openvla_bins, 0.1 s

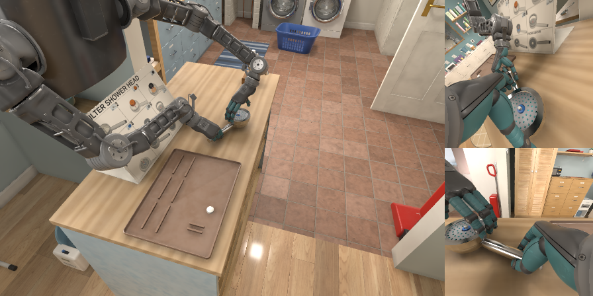R -22 -56 1168, 29 34 89, 81 41 -42, 9, tips 15 30 124, 15 62 125, 6 45 63, -10 43 56. L 73 -163 1220, 0 71 70, 70 -50 51, 96, tips 15 25 116, 21 -118 116, 3 -119 118, -13 -120 114. Base. Camera 784, 0 -72 -69

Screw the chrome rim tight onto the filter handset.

128 128 128 128 128 128 0 128 128 128 128 128 128 128 128 128 128 128 128 128 128 128 128 98 98 255 128 128 128 128 128 128 128 128 128 128 128 128 128 128 128
